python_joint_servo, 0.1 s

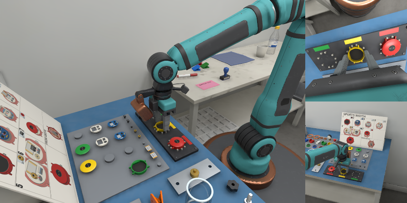R joints 4 -11 124 0 67 -15, 514 -29 837, 0 0 -100, -19 98 0, 49. Camera 707 527 1302, -23 -82 -53, -96 29 -3
arm.servo_j([0.065, -0.197, 2.165, 0.001, 1.168, -0.257])
arm.gripper.move(0.049)

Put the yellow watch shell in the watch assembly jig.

arm.servo_j([0.064, -0.196, 2.168, 0.001, 1.164, -0.255])
arm.gripper.move(0.047)
